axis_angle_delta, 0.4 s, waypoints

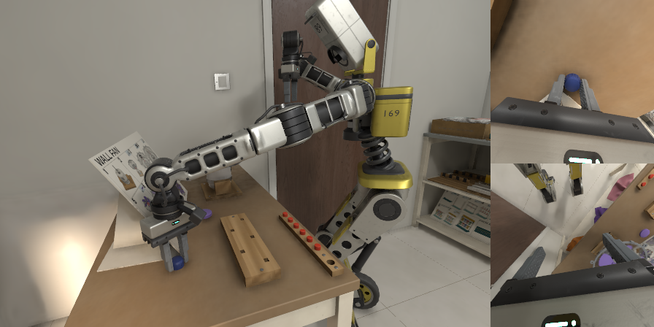R 275 48 343, 0 0 -100, 0 100 0, 110. L 404 657 15, 0 0 -100, 34 94 0, 29. Base. Camera 54 1016 371, 39 -88 -28, -92 -39 -6

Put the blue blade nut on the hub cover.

left position: 0.0 0.0 2.3; rotation: 0.01 0.01 1.00 1.5; gripper: 0.0
base: 0.0 0.0 0.0
